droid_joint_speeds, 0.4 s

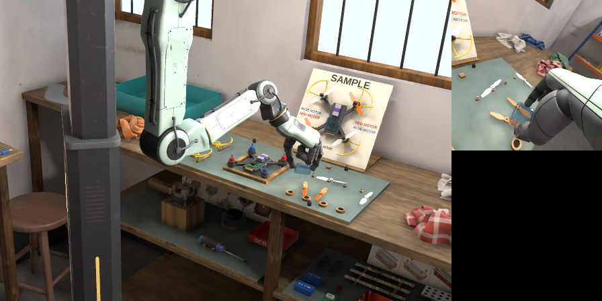R joints -26 -8 117 -28 -79 58, 505 113 105, 12 11 -99, 86 -52 5, 25, tips 19 25 149, 19 86 150, 8 53 77, -14 51 68. Torso joints 766. Base. Camera -202 -1378 838, 27 88 -40, 96 -27 6

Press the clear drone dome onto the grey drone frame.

[-0.77, 0.15, -0.15, -0.42, -0.60, 0.90, 0.91, 0.000, 0.000, 0.000, 0.000, 0.000, 0.000, 0.000, 0.000, 0.000, 0.000, 0.000, 0.000, 0.000, 0.000, 0.000, 0.000]
